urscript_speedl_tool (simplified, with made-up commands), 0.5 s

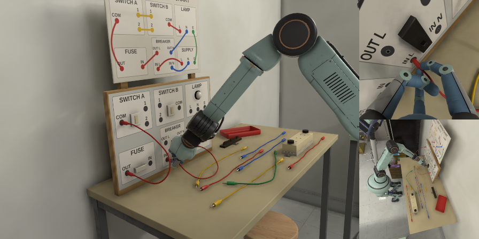R -49 368 985, -43 65 63, 62 71 -32, 16, tips 0 28 100, 9 5 144, -7 5 143. Base. Camera 425, -1 21 98, 100 6 0

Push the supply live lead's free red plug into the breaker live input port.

speedl(in_tool([-0.001, 0.017, -0.007, 0.00, 0.00, 0.00]), a=5)
rq_move(230)
set_thumb([0.000, 0.000, -0.001])
set_index([0.000, 0.000, 0.000])
set_middle([0.000, 0.000, 0.000])
set_base([0.000, 0.000, 0.000])
